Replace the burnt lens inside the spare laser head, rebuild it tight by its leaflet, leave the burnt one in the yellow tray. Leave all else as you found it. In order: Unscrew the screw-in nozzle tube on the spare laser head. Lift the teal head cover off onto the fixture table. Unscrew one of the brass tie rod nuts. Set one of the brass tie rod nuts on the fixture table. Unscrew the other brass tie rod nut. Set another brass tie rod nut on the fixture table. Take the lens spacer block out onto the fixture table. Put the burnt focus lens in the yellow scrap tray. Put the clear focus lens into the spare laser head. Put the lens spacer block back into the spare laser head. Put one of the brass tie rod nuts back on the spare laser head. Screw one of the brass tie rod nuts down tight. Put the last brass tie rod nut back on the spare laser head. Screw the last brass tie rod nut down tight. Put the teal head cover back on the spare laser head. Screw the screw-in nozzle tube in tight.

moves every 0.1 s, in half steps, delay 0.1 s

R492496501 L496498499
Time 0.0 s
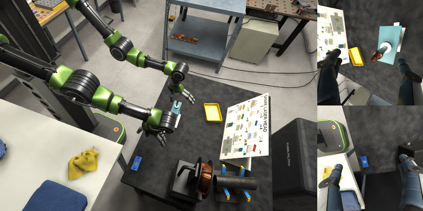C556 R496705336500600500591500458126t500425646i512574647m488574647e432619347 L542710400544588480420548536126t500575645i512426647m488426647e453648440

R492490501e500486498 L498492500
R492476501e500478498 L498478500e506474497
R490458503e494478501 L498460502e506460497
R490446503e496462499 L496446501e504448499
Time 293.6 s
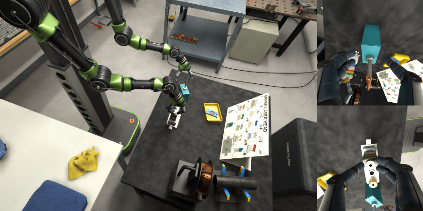C556 R532723387497600501407497537026t500478645i512521646m488521646e431654390 L553729456508587451599500517068t500543646i512459646m488458646e448661490

Rm500497501
Rt500504500i500496500m500496500
Rt500501500i500499500m500499500
Rt500509497i500493498m500493498
Rt500521490i500484493m500483493
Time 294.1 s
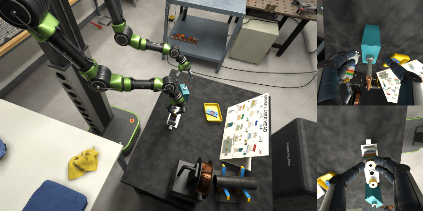C556 R532723387497600501407497537020t500480645i512518646m488518646e431654390 L553729456508587451599500517068t500543646i512459646m488458646e448661490

Rt500532482i500476488m500475488
Rt500530483i500478490
R496498499500510500500
R496498499500532500500i500478490m500476489
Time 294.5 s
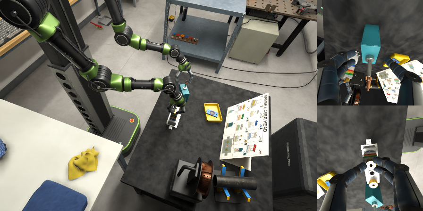C556 R533723387497600501407497538014t500484643i512514645m488515645e432654390 L554729456508587451599500517068t500543646i512459646m488458646e448661490

R496500501500560500500t500529484i500477490
R496500501500590500500i500478490
R496500501500612500500
R498500502498624500500i500481491
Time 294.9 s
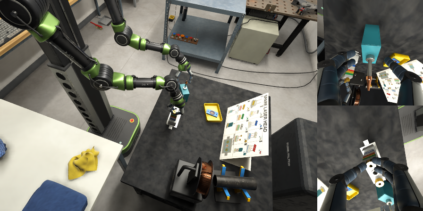C556 R532724387498600503433496574013t500484643i512512645m488515645e436652392 L553729455508587451599500517068t500543646i512459646m488458646e448661490

R498500502498628500500
R498498502498630500500t500528485m500477489
R498498502498630500500
R500498502498630500500
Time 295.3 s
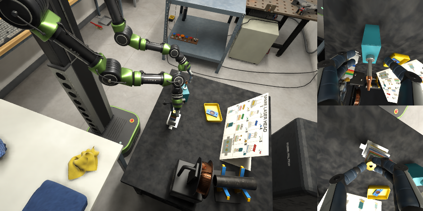C556 R532724387500600504491496600013t500484643i512512645m488516645e445647394 L553729456508587451599500517068t500543646i512459646m488458646e448661490

R500498502498622500500t500527486i500482492m500477490
R500498500498610498500
R500498500500590498500
R500498500501568496500
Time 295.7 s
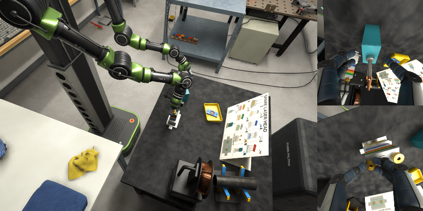C556 R531724388504600502561496579013t500484643i512512645m488515645e461634394 L553729456508587451599500517068t500543646i512459646m488458646e448661490

R500498498501546496500
R500498498500526498500
hold
hold
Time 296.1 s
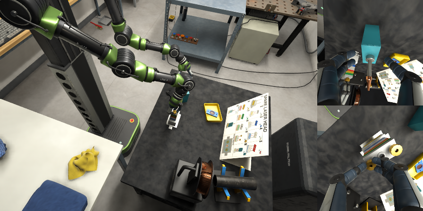C556 R531724388505600502576495565013t500484643i512512645m488516645e463631393 L553729456508587451599500517068t500543646i512459646m488458646e448661490

hold
R500498498501522496500
R500498498501544494500
R500498498503572492500
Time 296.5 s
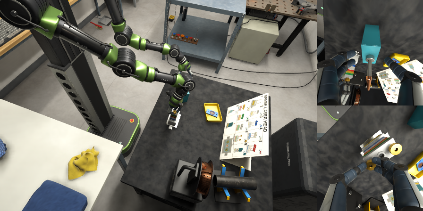C556 R531724388506600502580495560013t500484643i512512645m488516645e464631393 L553729456508587451599500517068t500543646i512459646m488458646e448661490

R500498498505592491500
R500498498507604491500t500526486i500483492
R500498498507610495500
R500498498508612501500t500526487
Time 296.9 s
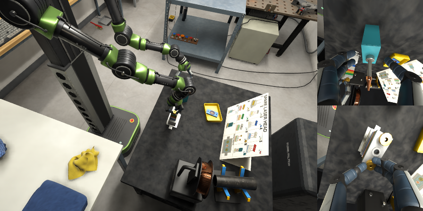C556 R531724388511599500599489513013t500484643i512512645m488516646e464630390 L553729456508587451599500517068t500543646i512459646m488458646e448661490

R501498496507612505500m500476489
R501498496507612507500
R501498496505612509500
R501498496505612509500
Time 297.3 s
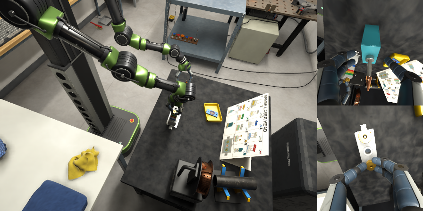C556 R532724388507600498587493450013t500484643i512512645m488516646e465629385 L554729456508587451599500517068t500543646i512459646m488458646e448661490

R499498496503614506500
R499498496503614505500
R497498495502612502500
R495498495502602500500
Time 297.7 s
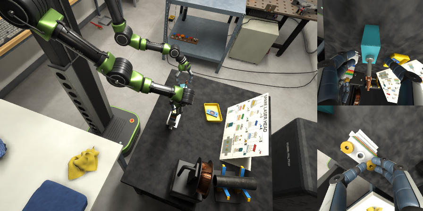C556 R533724388501600496539496408013t500484643i512511644m488516646e459636382 L554729456508587451599500517068t500543646i512459646m488458646e448661490

R495498495502588500500i500485494
R494498497502568498500
R492498497502550500500
R492498497500530500500t500525488i500486494m500477489
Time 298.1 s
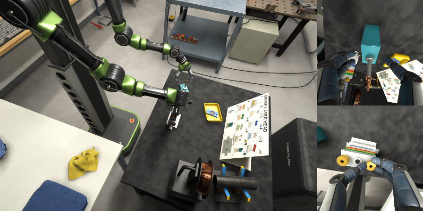C556 R533724388499600497492497400013t500484643i512511645m488517646e449644382 L554729456508587451599500517068t500543646i512459646m488458646e448661490

R490498497500516500500t500524489i500488494
R490500499t500522489i500491495
Rt500521490i500493496m500477489
Rt500520491i500494497m500478490
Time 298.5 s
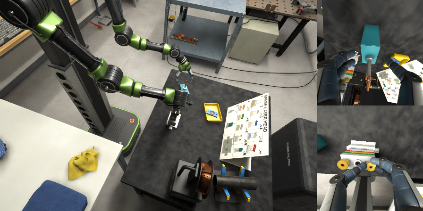C556 R533724388500600497483497402012t500484643i512509644m488517646e446646382 L554729456508587451599500517068t500543646i512459646m488458646e448661490

hold
L497508492t500499500i500501500m500501500
L499528480
L500544470500498500500
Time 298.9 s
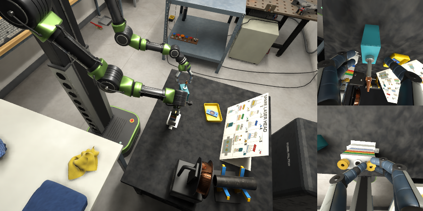C556 R533724388500600497483497402012t500484643i512509644m488517646e446646382 L554731454508587451599501517067t500542646i512459646m488458647e448661490

L500550468
L500546470500498498500
L500540474
L501528480
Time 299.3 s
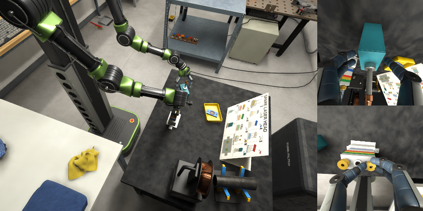C556 R533724388500600497483497402012t500484643i512509644m488517646e446646382 L554739449509587451598500517066t500542646i512459646m488459647e452660489

hold
L497504495
hold
hold
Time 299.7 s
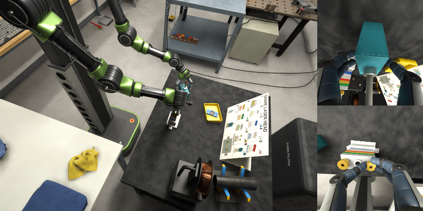C556 R533724388500600497483497402012t500484643i512509644m488517646e446646382 L555742448509587451598500518066t500542646i512459646m488459647e454659488

Rm500477489
hold
L496496499
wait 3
Rt500521490m500476488 Lt500495500i500505500m500505500
hold
Lt500495500i500505500m500505500
Lt500495500i500505500m500505500
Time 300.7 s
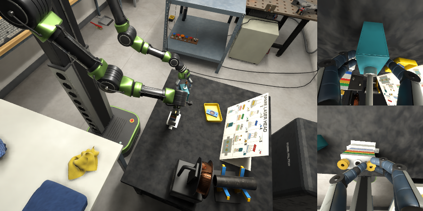C556 R533724388500600497483497402012t500484643i512509644m488517646e446646382 L555742448509587451598500518060t500539646i512462647m488462647e453660488

Lt500495500i500505500m500505500
Rt500522490i500493497m500475488 Lt500495500i500505500m500505500
Lt500494500i500505500m500505500
Lt500499500i500505500m500505500
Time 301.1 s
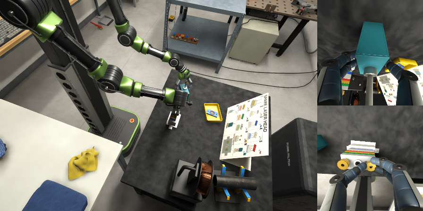C556 R533724388500600497483497402012t500484643i512509644m488517646e446646382 L555742448509587451598500518049t500534646i512468647m488467647e453660488

Li500501500m500505500
Lt500490498i500506499m500506499
Lt500480494i500513497m500512497
Lt500473491i500518495m500517495
L496496499i500519495m500518495
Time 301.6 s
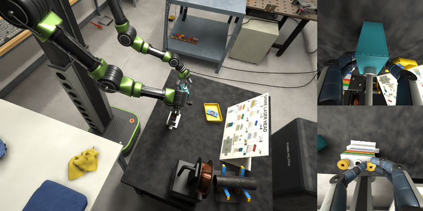C556 R533724388500600497483497402012t500484643i512509644m488517646e446646382 L555742448509587451598500518043t500530645i512470647m488470647e453659488

Li500520495m500520495
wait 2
R488498498t500511496i500497499m500487495 L496486499
R488496498t500499500i500499500m500499500 L496474499
R488496498501500494500t500499500i500501500m500501500 L498442500
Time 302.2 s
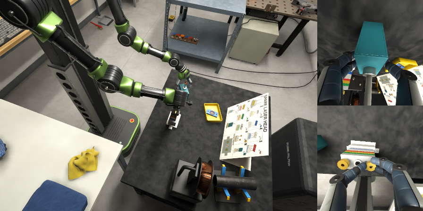C556 R533723388500600497483497402013t500484644i512510644m488518646e446646382 L554741448509587451598500518043t500530645i512470647m488470647e453660488

R488492498500500484500t500498500i500503500m500502500 L498412500500502500500
R486472498500498470500t500498500i500504500m500503500 L496380499500506500500
R482452496498492457500t500493500i500512500m500507500 L496364499502510500500
R476442483491468452500t500492501i500513501m500505500 L496360497502514500500
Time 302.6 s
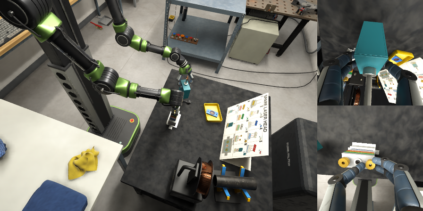C556 R532720387514599497484499401022t500479644i512515645m488522646e436652383 L554724448507587451599500515043t500530645i512470647m488470647e448661489

R469448465480440455500t500495501m500504500 L497364494502516500500
R461462448467412463500t500498501i500505501 L494378483500520500500
R454474437456396472500i500502501 L490394468500520500500
R449480432444386482500 L481416447500522500500
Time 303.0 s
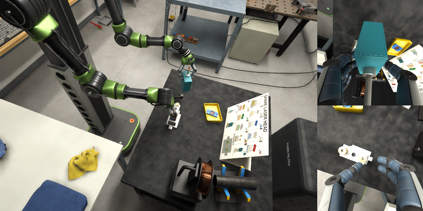C556 R528713381537593494518487402034t500474645i512525646m488525646e426656383 L554705447503587451600500507043t500530645i512470647m488470647e449661489

R443484429435384489500t500499500 L472434427500524500500
R441484429430384496500 L460454408500526500500
R441484429425384502500 L455468393500526500500
R444482427424384511500 L452482384500526500500
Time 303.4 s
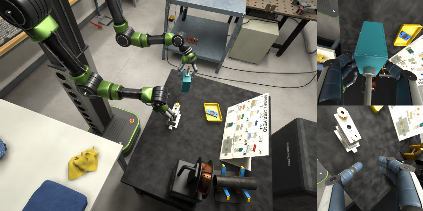C556 R518710368550586490574451454036t500473645i512526646m488526646e418659383 L548694432496588452600500491043t500530645i512470647m488470647e451660486

R446484428425386520500 L450490380498526502500
R448484426429386532500 L451496378498526502500
R448484426434386541500 L452498380498526502500
R450482426443382548500 L455500389498524500500
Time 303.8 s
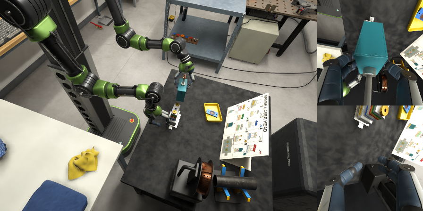C556 R511707357548587488587455522036t500473645i512526646m488526646e415660384 L541694413489587453597500478043t500530645i512470647m488470647e453659482

R449482428450380552500 L459506403496522499500
R450480426458378553500 L471518433496516499500
R448482426467376550500 L481530463
R448482424477372547500 L492526487
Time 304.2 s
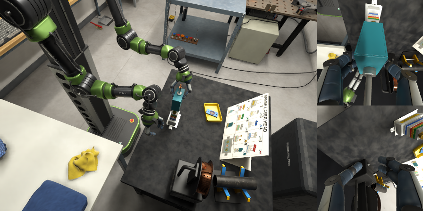C556 R501705343527596491548495588036t500473645i512526646m488526646e411661384 L535697397483587453594500466043t500530645i512470647m488470647e455658477

R448482426486370544500
R450480424494368542500
R451482429501374535500
R465488447501410522500
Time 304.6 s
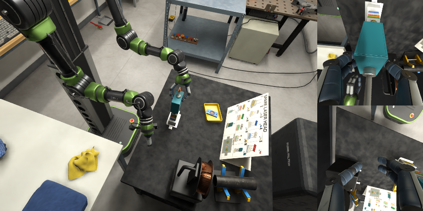C556 R493702332508600499483503598036t500473645i512526646m488526646e407661383 L535699397483587453594500465043t500530645i512470647m488470647e455658476

R480492471501452510500
Lt500477493i500520494m500520494
hold
hold
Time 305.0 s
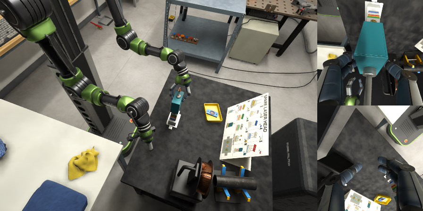C556 R490701327500600501454499589036t500473645i512526646m488526646e406661382 L535699397483587453594500466043t500530645i512470647m488470647e455658477

R500498502498500500500
hold
R498498502
hold
hold
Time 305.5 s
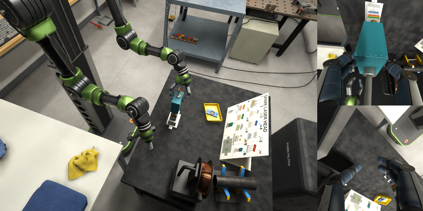C556 R490701327500600500454500589036t500473645i512526646m488526646e406661382 L535699397483587453594500466043t500530645i512470647m488470647e455658477

hold
L499498504
hold
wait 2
L502502500500502502500
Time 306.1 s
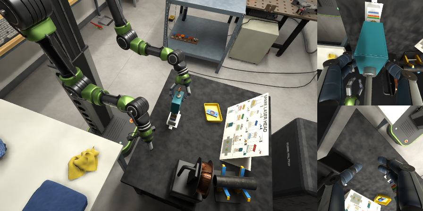C556 R490701327500600500454500589036t500473645i512526646m488526646e406661382 L535699397483587453594500466043t500530645i512470647m488470647e455658477

L504510501501502504500
L504516501
L502520502499500504500
L499522504
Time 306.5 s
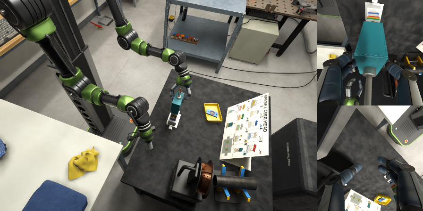C556 R490701327500600500454500589036t500473645i512526646m488526646e406661382 L535702397481587454594502465043t500530645i512470647m488470647e457657476

L497522504
R498498502 L498522502
L498520502
L498514502
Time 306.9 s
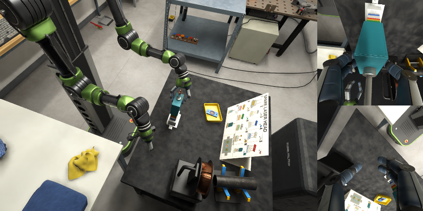C556 R490701327500600500454500589036t500473645i512526646m488526646e406661382 L535706397480586453594503465043t500530645i512470647m488470647e457657476

hold
hold
hold
hold
L498520502
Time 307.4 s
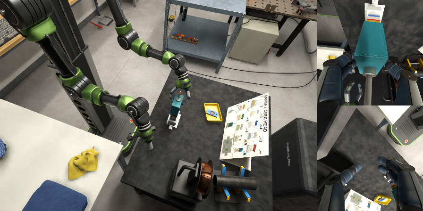C556 R490701327500600500454500589036t500473645i512526646m488526646e406661382 L536708397480586453594502465043t500530645i512470647m488470647e457657476

L498544502
L498564502
L500568502
L500562502
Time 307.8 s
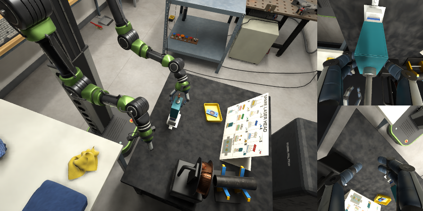C556 R490701327500600500454500589036t500473645i512526646m488526646e406661382 L535715397480586453594503465043t500530645i512470647m488470647e457657476

L499556504500500498500
L497542504
L497532504
L498516502
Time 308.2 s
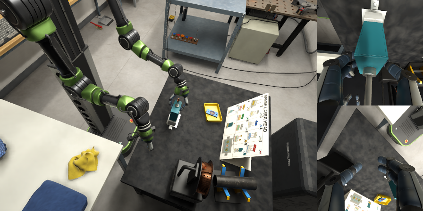C556 R490701327500600500454500589036t500473645i512526646m488526646e406661382 L536725397480586454593502465043t500530645i512470647m488470647e459656475

hold
hold
hold
R529504536500480500500 L498498502t500483496i500516496m500516496
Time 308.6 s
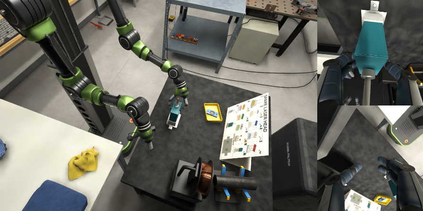C556 R490701327500600500454500589036t500473645i512526646m488526646e406661382 L536727397480586454594502465043t500530645i512470647m488470647e459656474

R559510571500460502500 L498496502500498502500t500494499i500505499m500505499
R581516598500444502500 Lt500501500i500499500m500499500
R588516605502440502500 L499490504500500500500t500502500i500498500m500498500
R590516608502440502500 L505466519t500503500i500497500m500497500
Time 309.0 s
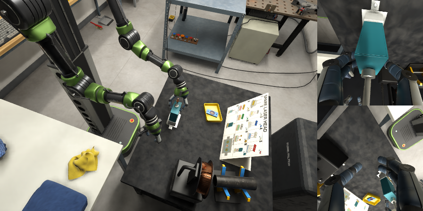C556 R500703338499600500436500577036t500473645i512526646m488526646e408661383 L535727397480586453594503465046t500532645i512469647m488468647e459656474

R590514606502440500500 L511440536t500503500i500496500m500496500
R590516608502440500500 L517424555504498501500t500511500i500488500m500488500
R590516606502440500500 L516422571508494501500m500490500
R590516606502448500500 L515436591516484504500i500493500m500494500
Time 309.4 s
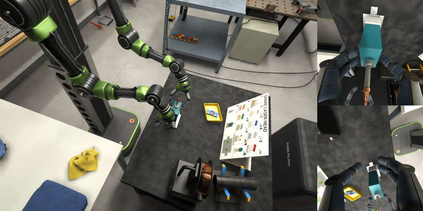C556 R515706356497600500413498550036t500473645i512526646m488526646e416659383 L538717403481587454594502466062t500539645i512461647m488461647e457657477

R586516605502458500500 L511454611522476505500i500498500
R576514606502468500500 L509466624528468504500
R562514606502474498500 L508474632532464504500
R543512609502476498500 L507476636534462503500
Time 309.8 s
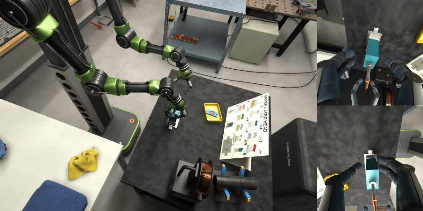C556 R530709374496600500404496527036t500473645i512526646m488526646e427656385 L540709422485592463598508480070t500544645i512457647m488457647e453659482

R525512607502474498500 L507478638534462503500
R515514593502478498500 L507480638532460500500
R506520574502484500500 L507480638533460499500
R502528547 L507480638533458497500
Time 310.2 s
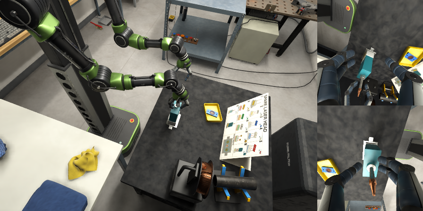C556 R535712392497600500401497512036t500473645i512526646m488526646e433654391 L542705448492597479599510508070t500544645i512457647m488457647e448661487

R501534522500496500500 L507480638531458494500
R499526506 L509480637531458492500
R498514500 L506480630529462492500
L503486591521472495500
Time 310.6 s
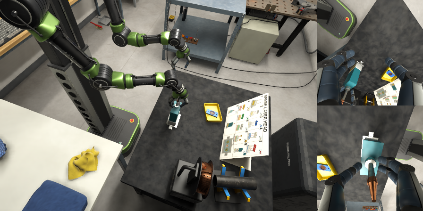C556 R535717395496600500401496510036t500473645i512526646m488526646e433653392 L544702472498600495595503532070t500544645i512457647m488457647e445661489

L501492549
hold
hold
hold
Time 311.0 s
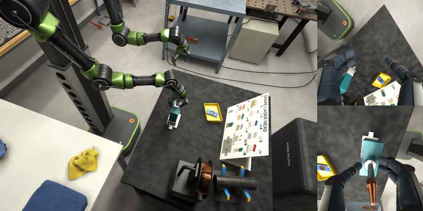C556 R535717395496600500401496511036t500473645i512526646m488526646e433653391 L544701478499600499592501539070t500544645i512457647m488457647e445661490

hold
L496498499
Rt500504500i500496500m500497500
Ri500495500m500496500
Rt500504500i500495500m500496500
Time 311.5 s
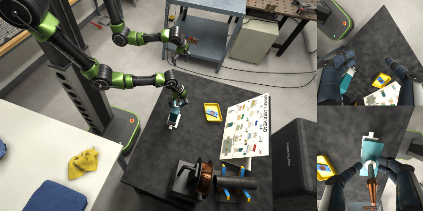C556 R535717395496600500401496511032t500475645i512524646m488524646e433653391 L544701478499600500592501539070t500544645i512457647m488457647e445661489

Rt500504500i500495500m500496500
Rt500504500i500496500m500496500
Rt500504500i500497500m500496500
Rt500507498i500495499m500495499 L498498500
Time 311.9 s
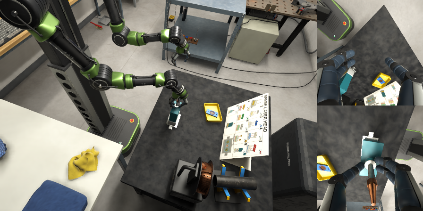C556 R535717395496600500401496511023t500479645i512519647m488520646e433653391 L544701478499600500592501539070t500544645i512457647m488457647e445661489

Rt500520491i500484494m500486495
R498498500500504498500t500523489i500481492m500484493
R496498497500526498500t500520491i500484494m500487495
R496498497500556498500t500520491i500482493m500485494
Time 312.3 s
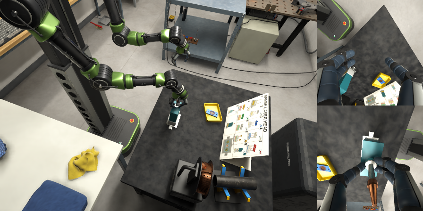C556 R535718395497600500401497512017t500482644i512517646m488516645e433653391 L544701478499600500592501539070t500544645i512457647m488457647e445661490

R496498497500592498500i500483494m500486495
R494498497500620498500t500523490i500481493m500484494
R496498497500638500500t500523489i500480492m500483493
R496498497498646500500i500481492
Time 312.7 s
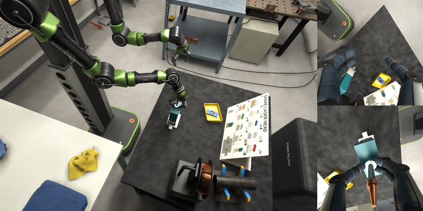C556 R535718395498600503428496569017t500482644i512516646m488516645e438651395 L544701478499600500592501539070t500544645i512457647m488457647e445661490

R496498499498650500500t500522490m500484494
R496498499496652499500
R496498499498652502500t500521491i500482493m500485495
R496498499498652502500
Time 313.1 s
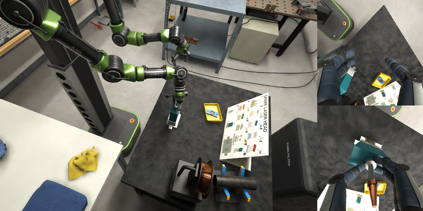C556 R535718395501600503496497600017t500482644i512516646m488516645e448645397 L544701478499600500592501539070t500544645i512457647m488457647e445661489

R496498499500652498500
R494498501503652494500t500520491i500483493m500486494
R494498501505652491500m500487495
R496498501510650489500t500520492i500484494
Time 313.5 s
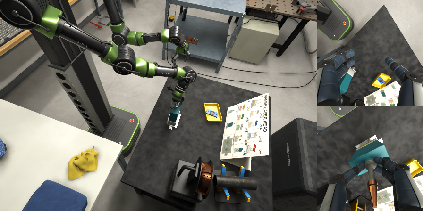C556 R535718395507600501581494558017t500482644i512516646m488516646e465629396 L544701478499600500592501539070t500544645i512457647m488457647e445661489

R496498499511650493500
R498498500510650499500
R500498500511652508500
R502498500509652511500
